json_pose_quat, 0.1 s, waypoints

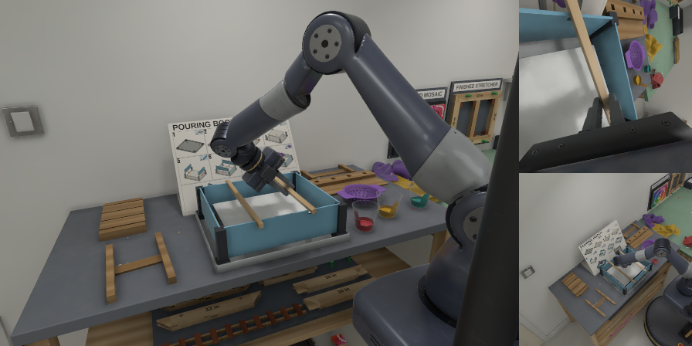R 500 157 109, 3 -71 -70, 2 -70 71, 15. Base. Camera -238 467 443, 90 -28 -34, -31 -95 -4
{"arm": {"position": [0.500, 0.157, 0.109], "rotation": [0.387, 0.922, 0.015, 0.011], "gripper": 0.015}, "base": [0.000, 0.000, 0.000]}

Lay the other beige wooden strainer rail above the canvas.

{"arm": {"position": [0.500, 0.158, 0.108], "rotation": [0.354, 0.935, 0.016, 0.007], "gripper": 0.002}}
